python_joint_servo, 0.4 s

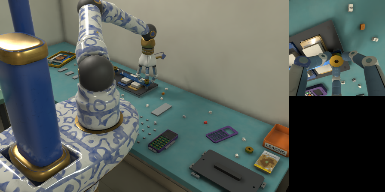R joints -56 66 -57 89 62 61 124, 545 187 864, -1 0 -100, -79 -61 0, 25, tips 0 -21 147, 17 10 146, -18 9 146. Torso joints 580. Base. Camera -438 -591 1516, 67 54 -51, 64 -77 2
arm.servo_j([-0.983, 1.152, -0.998, 1.556, 1.076, 1.067, 2.170])
arm.gripper.move(0.025)
arm.move_thumb(0.000, -0.021, 0.147)
arm.move_index(0.017, 0.010, 0.146)
arm.move_middle(-0.018, 0.009, 0.146)
torso.move(0.580)
base.move(0.000, 0.000, 0.000)

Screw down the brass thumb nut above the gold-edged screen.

arm.servo_j([-0.937, 1.094, -0.902, 1.556, 0.979, 1.002, 1.628])
arm.gripper.move(0.032)
arm.move_thumb(0.000, -0.025, 0.147)
arm.move_index(0.021, 0.012, 0.146)
arm.move_middle(-0.021, 0.011, 0.147)
